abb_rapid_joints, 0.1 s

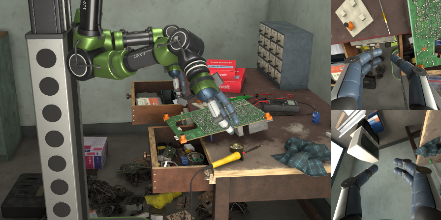R joints 33 -17 127 -31 -69 -94, 404 -466 225, 55 -15 -82, 26 96 0, 34, tips 0 -26 145, 12 25 146, -12 25 146. L joints 7 -26 119 33 -94 69, 330 203 96, 22 11 -97, -19 -97 -15, 18, tips 0 18 145, 12 -17 146, -12 -17 146. Torso joints 714. Base. Camera 198 -1480 637, 4 94 -34, 100 -4 -1
T_ROB_R: MoveAbsJ [32.9,-16.9,127.1,-31.1,-69.1,-94.4], vmax, fine, tool0;
T_ROB_R: g_MoveTo 34.0;
T_ROB_R: Set_thumb [0.0,-26.3,145.4];
T_ROB_R: Set_index [11.5,24.7,146.3];
T_ROB_R: Set_middle [-11.5,25.0,146.2];
T_ROB_L: MoveAbsJ [7.2,-25.5,118.9,32.9,-94.2,69.2], vmax, fine, tool0;
T_ROB_L: g_MoveTo 18.1;
T_ROB_L: Set_thumb [0.0,18.0,145.0];
T_ROB_L: Set_index [11.5,-17.1,146.1];
T_ROB_L: Set_middle [-11.5,-17.3,146.2];
Set_torso [713.7];
Set_base [0.0,0.0,0.0];

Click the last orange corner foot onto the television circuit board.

T_ROB_R: Set_thumb [0.0,-26.1,145.3];
T_ROB_R: Set_index [11.5,24.8,146.3];
T_ROB_R: Set_middle [-11.5,25.1,146.1];
T_ROB_L: MoveAbsJ [19.1,-15.6,110.8,34.5,-102.2,67.9], vmax, fine, tool0;
T_ROB_L: g_MoveTo 15.0;
T_ROB_L: Set_thumb [0.0,16.8,144.5];
T_ROB_L: Set_index [11.5,-16.6,146.1];
T_ROB_L: Set_middle [-11.5,-16.8,146.2];
Set_base [0.1,0.0,0.0];
